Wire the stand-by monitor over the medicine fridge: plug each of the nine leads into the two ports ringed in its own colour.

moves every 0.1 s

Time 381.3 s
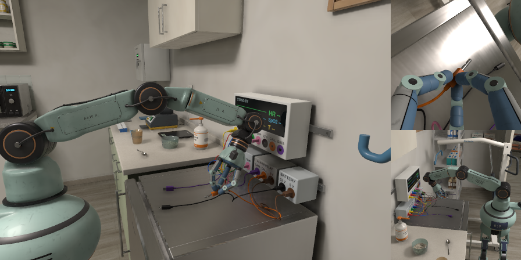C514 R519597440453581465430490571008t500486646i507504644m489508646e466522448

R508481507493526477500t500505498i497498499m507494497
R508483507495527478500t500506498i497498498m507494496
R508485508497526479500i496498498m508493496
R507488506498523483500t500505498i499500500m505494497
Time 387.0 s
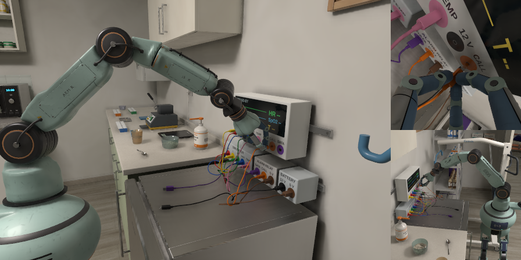C514 R561566465562575522564468430008t500486646i507505644m488507646e443484445

R500500501502500495500i500499500m504496498
R500500502503500491500
R500500500502500494500
hold
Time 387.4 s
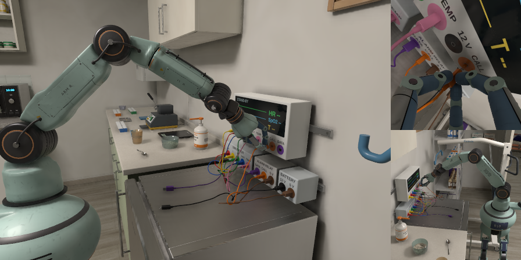C514 R561566466568570524561465429008t500486646i507504643m488507646e442483445

Rm505496497
Rt500505498i498499499m506495497
R501500501i497499499m508494496
R502500501t500507497i496498498m509494495
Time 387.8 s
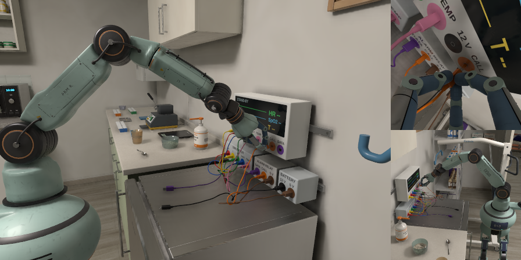C514 R561566466568570524562465429006t500486646i505503643m489507645e442483445

Rt500508496i495498497m510493494
R502500501t500509496i495497497m510493494
R503501501t500509495m511492493
R503501501
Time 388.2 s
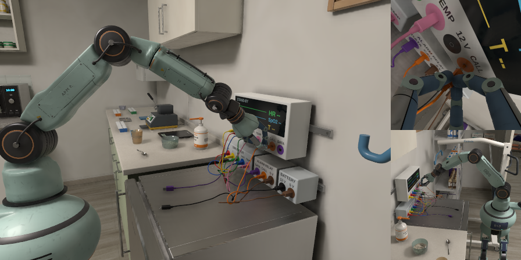C514 R562566466568570524562465429003t500487645i503502641m489507645e442483445

hold
R502500502
hold
R502501501
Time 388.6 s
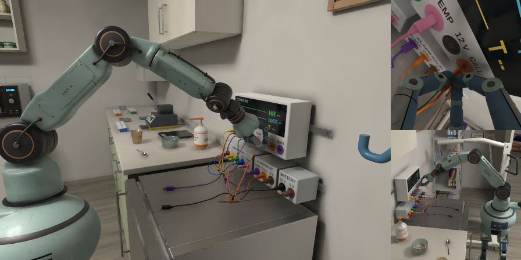C514 R562566466568570524561465429003t500487645i502502641m490508645e442484445

R504501501
R504501502
hold
R502501501
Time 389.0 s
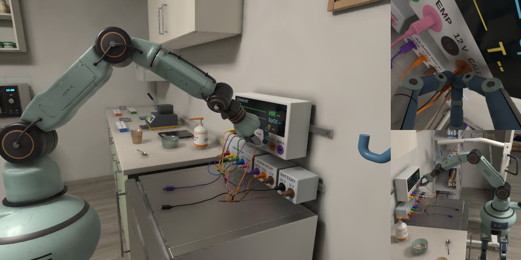C514 R563566466568570524561465429002t500488645i502501641m490508645e443484445

R502501501
hold
hold
R501500501t499513494i492496495m515487490
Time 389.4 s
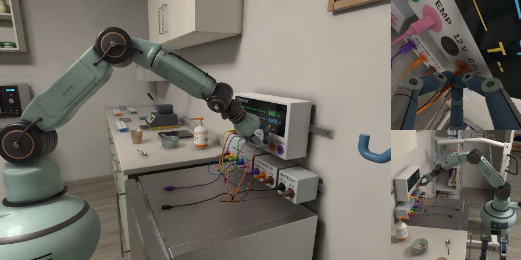C514 R563566466568570524562465429002t500488645i502501641m490508645e443484445

R500500501t500510495i493496495m512490492
R500500500t500503499i498499499m504496498
Rt500498500i502501501m499500500
Rt500496500i504502501m497502500
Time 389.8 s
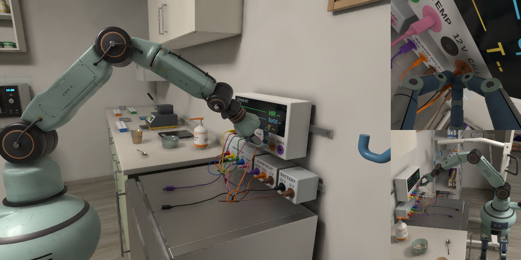C514 R563565466568570524561465429003t500487645i502501641m490509645e443484445

Rm497502500
hold
Ri503502501
Rt500498501i508505503m498500501
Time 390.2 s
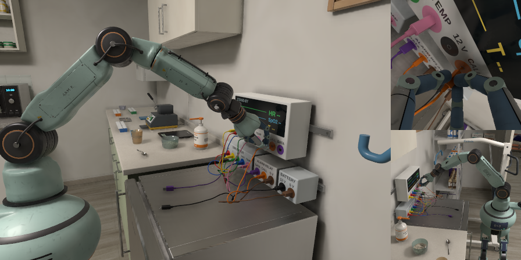C514 R563566466568570524562465429010t500484645i505503642m487510645e443484445

R499500501500500499500t500497501i509505504m497500501
R498501501501499497500i509505504m497500501
R497501499502499495500t500498501m497500501
R497502498502499495500
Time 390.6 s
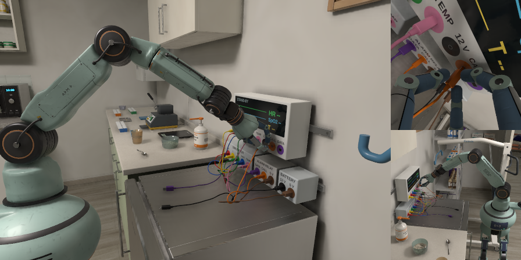C514 R562566466571566526560463429020t500481646i514508646m484510646e442483445

R497502498502499495500
R497502499502499494500i501501500
R496501498502499494500i501501500
R496501498503498494500
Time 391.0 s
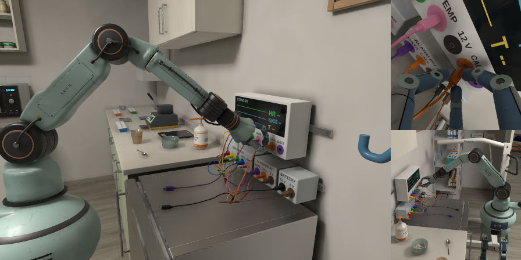C514 R560567465575559529558460429022t500481646i516509646m484510647e441482444

R497502498503499493500
R499501498i501500501
hold
hold
Rt500505500i496497500m504497500
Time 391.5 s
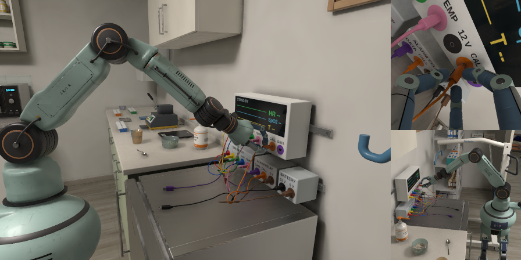C514 R560567465578555531557459429022t500481646i517510647m484510647e441482444

Ri495497500
Rt500505500i495497500m504497500
Rt500505500i495497500m505497500
Rt500501500i498499499m501499499
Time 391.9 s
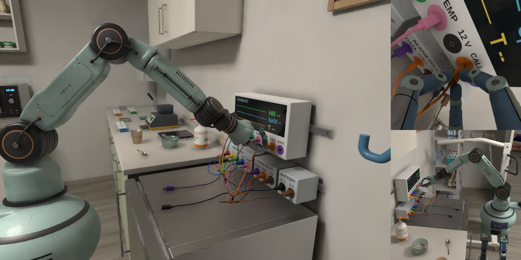C514 R560567465578555531557459429012t500487647i512507647m487507647e441482444

Rt500504498i494497496m507496496
Rt500504497i494497496
R501500501t500506497i494497497m508496496
R502500501m506496497
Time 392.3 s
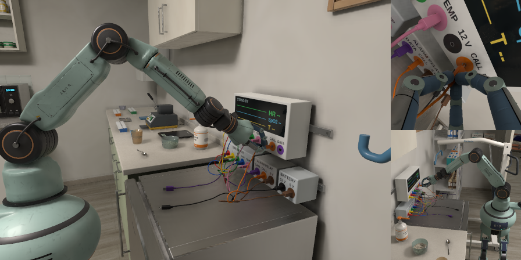C514 R560567465578555531557459429005t500488645i506504644m489507646e441482444

R504500502t500504499
R506500502
R507500503m506496498
R509500503
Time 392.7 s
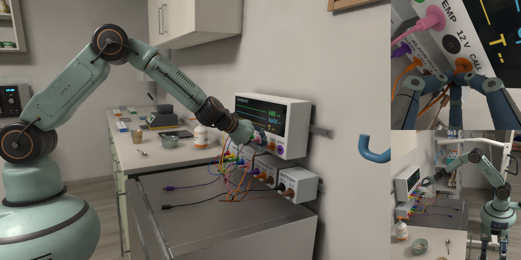C514 R561567465578555530557459429004t500488646i505503643m489506646e442483444

R509501504
R509501504
R508500504500500499500
R508500504
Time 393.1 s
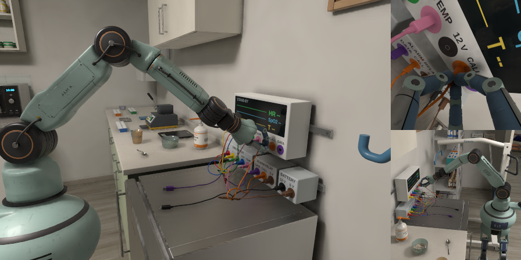C514 R563567466578555530557459429004t500488646i505503643m489506646e443484444

hold
hold
hold
R503500502
R500500501500500500500t500504498m506498497
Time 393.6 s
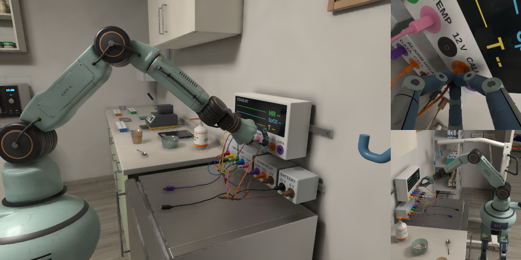C514 R563567466578555530557459429004t500488646i504503643m488506646e443484444

R500500501t500501499m502499499
Rt500498500i501501500m499500500
Rt500496500i503502500m497501500
Rt500494500i505503500m495502500
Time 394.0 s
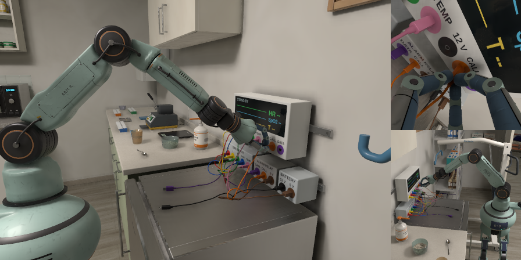C514 R563567466578555530557459429007t500486646i505503643m487506647e442484444

Rt500492500i510505502m493504500
Rt500495501i510505503m493505500
Ri509505503m497503500
R499499499m500501500
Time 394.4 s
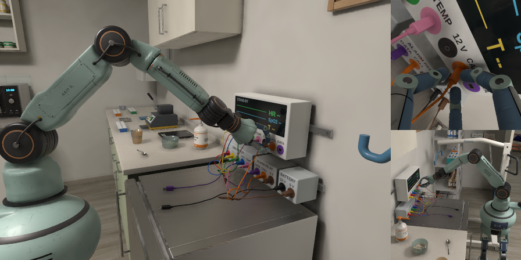C514 R563567466578555530557459429024t500479647i515508645m480511646e442484444

R497492498
R492485497
R484481494497499502500
R477482491494497505500
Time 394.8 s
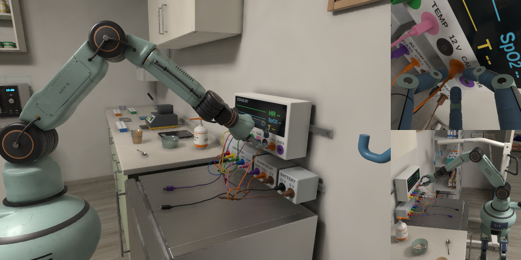C514 R559561465577556530557458430025t500479647i517510646m482510646e438479443

R476489493491495506500
R478497497488492506500
R480502500485490506500
R480505502484488506500
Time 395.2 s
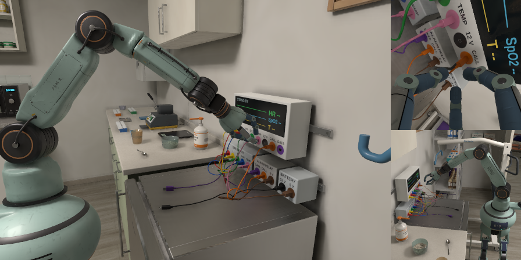C514 R549559463569567527568453444025t500479647i517510646m482510646e431474443

R477508503482484507500
R475510504479481508500
R474512505478478509500
R475512506479476509500
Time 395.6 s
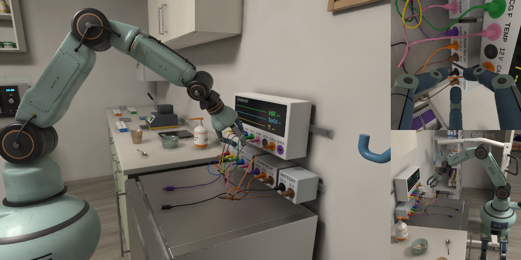C514 R538563465554581523584450481025t500479647i517510646m482510646e428472445

R480510504483479508500
R483509504487483507500
R482510506488481508500
R479512507486477509500
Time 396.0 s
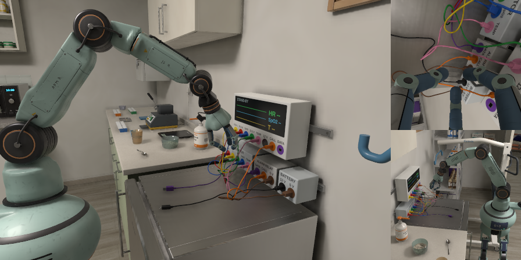C514 R530567467540590518590458513025t500479647i517510646m482510646e428473447

R477514507486473511500
R474515508487470513500
R473515508488469514500
R474515509490469514500
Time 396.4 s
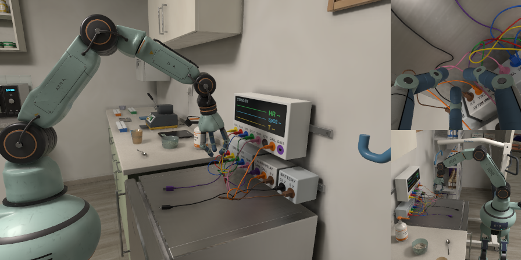C514 R518573470517598511580479557025t500479647i517510646m482510646e431476450

R473516509492469515500
R473516508494469515500
R473516508497469516500
R473516509498469517500
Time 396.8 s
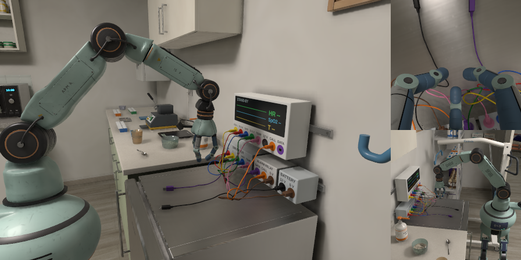C514 R504581473489599502540503591025t500479647i517510646m482510646e436481454

R476515508500472516500
R479513507501476515500
R481512506502480513500
R482511505503482512500
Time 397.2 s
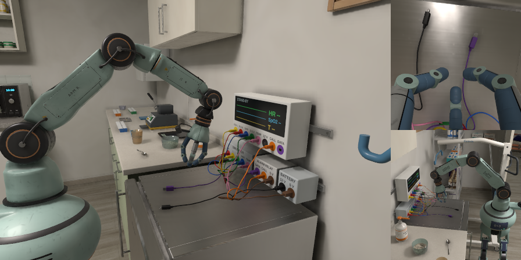C514 R494587476468595495503507600025t500479647i517510646m482510646e440487459

R479514506505478516500
R476518508507474519500
R474521509509473521500
R475523508510475521500
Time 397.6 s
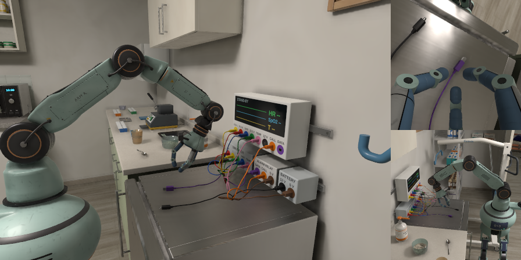C514 R485592479450586489471495596025t500479647i517510646m482510646e446496464

R480526506511478520500
R486528504510481517500
R492528502508486513500
R497526501506492509500
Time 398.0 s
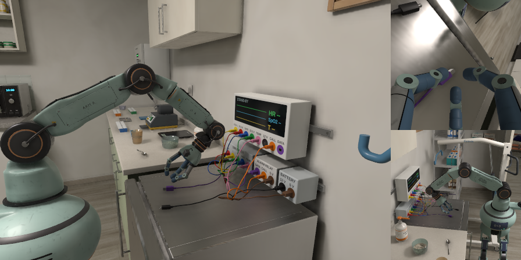C514 R476605481432571482446468578025t500479647i517510646m482510646e453510468

R500516500504496505500
R500505500
hold
hold
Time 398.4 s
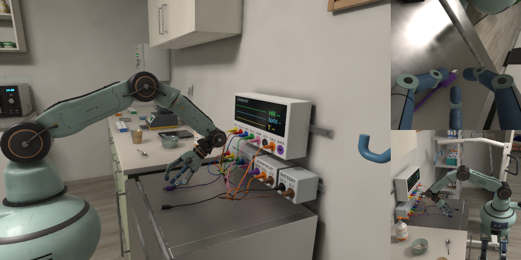C514 R476609481429568481445463575025t500479647i517510646m482510646e455515469

hold
hold
hold
R500502501500508500500t500503499i498499499m503499499
R500505501500515500500t500507497i493496497m507496497
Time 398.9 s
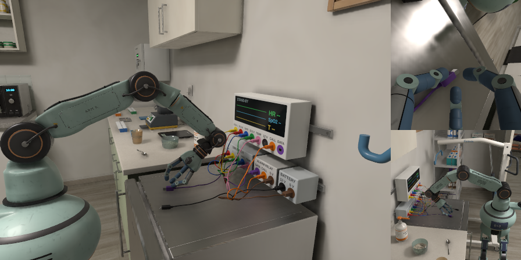C514 R476609482428568485448463577025t500480647i517510646m482510646e455515468

R501510500500512500500t500503499i498499499m503499499
R500514500500505500500t500504500i498499501m502499501
R500511501i500500502m501500502
R501505501t500503501m501499501
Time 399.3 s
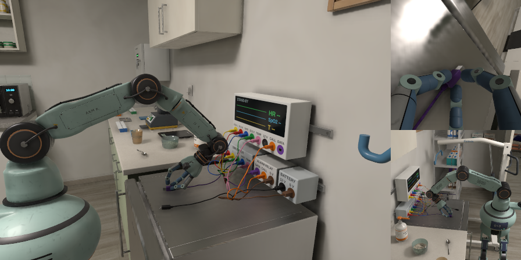C514 R476614482427568493457463583017t500485646i514508646m485509646e457517466

R501501500t500500501i497498501m503498501
Rt500503498i496497497m504497497
Rt500506496i492495495m509494495
R500499500t500508495i491495494m510493493
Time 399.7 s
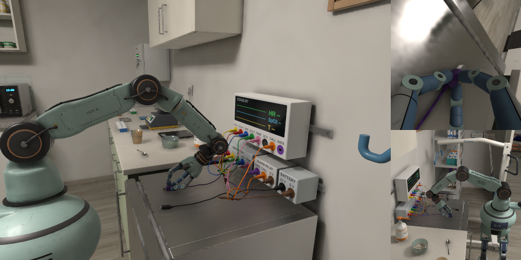C514 R476614482427568493457463583011t500486646i510505644m488508646e458517466

R500493500t500508496i493496496m509493495
R500486500i496498498m507492495
R500483500t500507497i498499499
R500484500i499500500m507491495
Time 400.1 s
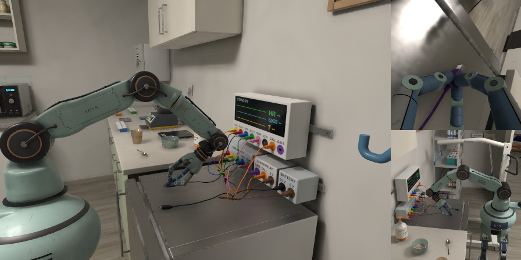C514 R476609482427568493457463583006t500487645i505503642m489509645e456514466

R500490500
hold
hold
hold
hold
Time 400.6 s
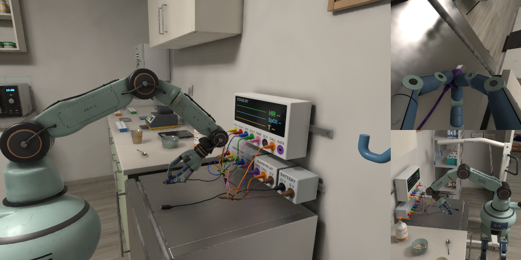C514 R476607482427568493457463583006t500487645i505503642m489508645e456512466

R501486499497506497500i499499500m506490496
R502473498494512493500
R509471494492520489500
R517475491490527487500
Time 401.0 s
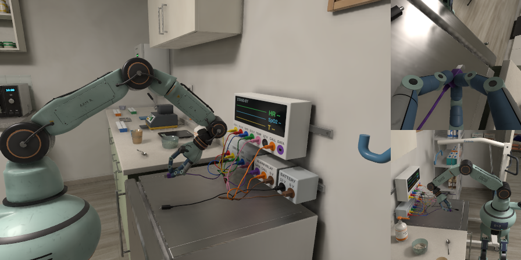C514 R478598481434575499470474592006t500487645i505503642m488508646e451502462

R522480488491530487500
R524483487492532488500t500508496i499498499m508489494
R524486486493533490500t500510496i498497498m509488493
R524488486495533492500t500511495i496497497m511487492
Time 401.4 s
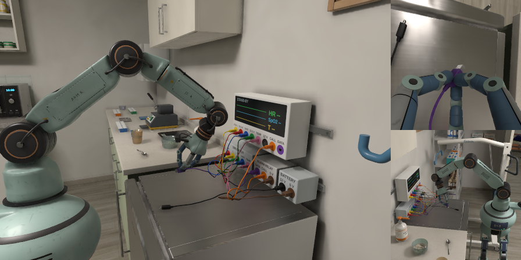C514 R487591477449585515507487599006t500487645i505503642m488508646e447491453

R521490488497529494500t500512494m511487491
R518492490499524495500
R516493491500523496500t500510495i499500500m509488493
R517492490501524497500t500508496i502501501m507489494
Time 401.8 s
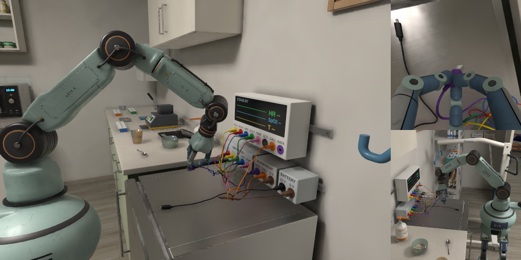C514 R498587472468590531550488586005t500487646i504502641m488507646e444486446

R521491488503529498500
R524490486504533499500i502502501
R524490486506534501500t500509495i500501500
R525490486508534502500t500510495i495498498m510488493
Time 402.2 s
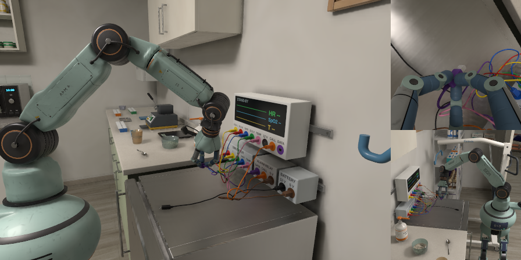C514 R508583467487588547584484553007t500487646i506503642m488508646e442483439

R525491486510534503500t500511494i494497496m511487491
R525491486512533505500m511486491
R525490486514531506500t500512494i496498497
R525491486516530507500i497498499
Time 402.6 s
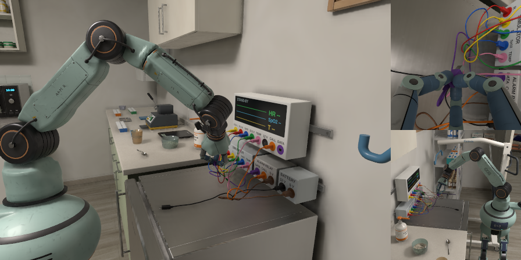C514 R520578461509578562599487503005t500487646i503502640m488507646e443482432

R524491486518529509500
R524491487519527510500
R524491488519524510500
R521493489518521509500
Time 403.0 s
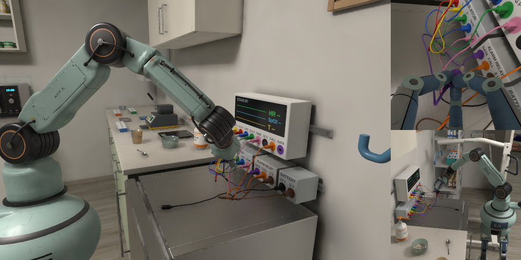C514 R531574456527561574592507461004t500487646i503501641m488507646e446485425

R517494491516517508500
R515495492515514508500i499499499
R518494490518514509500
R522493489523516512500
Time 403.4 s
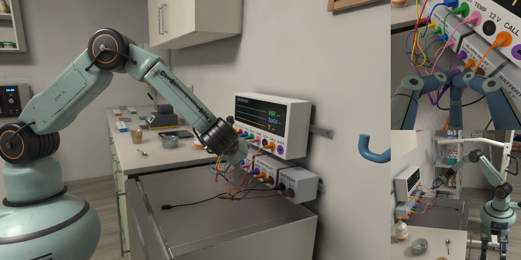C514 R539571452538546580578531445004t500487646i503502641m488507646e450489420

R525493489526517514500
R526493489528515514500
R526494491529513515500
R527495493529511515500
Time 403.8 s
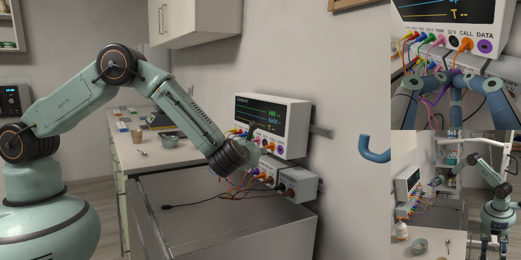C514 R550567448548525584557564449005t500487646i503502641m488507646e456499415

R526499500526507513500t499513493i500499500m512486491
R524504506521505510500
R518506511513503506500
R512506512507502503500
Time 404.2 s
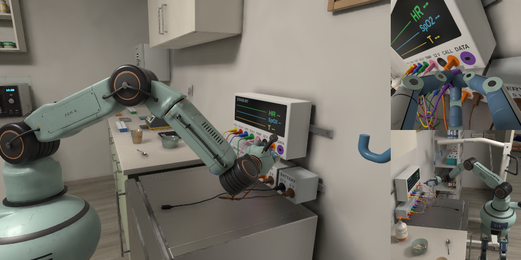C514 R562567449554504584538588472005t500487646i504501641m488507646e463511415

R506503507t499510494i502501501m510487492
Rt499508496i504502503m508490494
R500500500t499509496
Rt499509495
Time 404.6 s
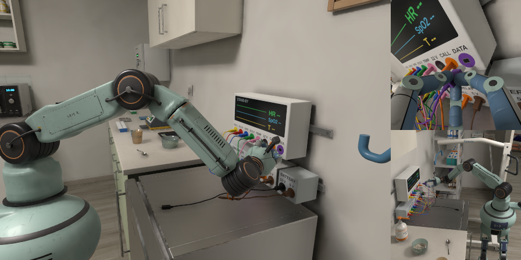C514 R563568451555502584537589473007t500487646i506503643m488507646e464513416

Rt500507496i499500499m507493495
hold
Rm507492495
Rt499507497i502502501m506491496
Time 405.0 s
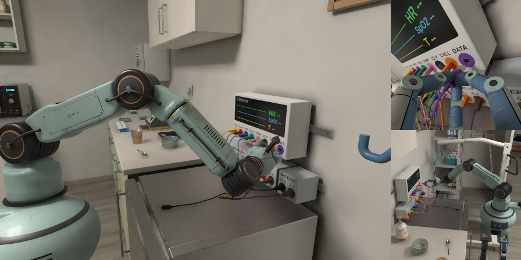C514 R563568451555502584537589473007t500487645i506503642m488508646e464513416

hold
R504500501499498500500i499500499m507491495
R508500503499496500500
R510501503499496500500
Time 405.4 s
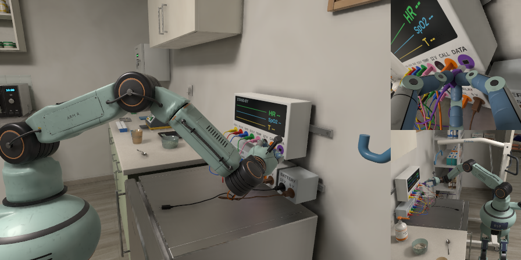C514 R564568451553503585538589473008t500487645i507504643m488508646e465515416

R510501503499496500500
R506501503
R502501503
R501501503
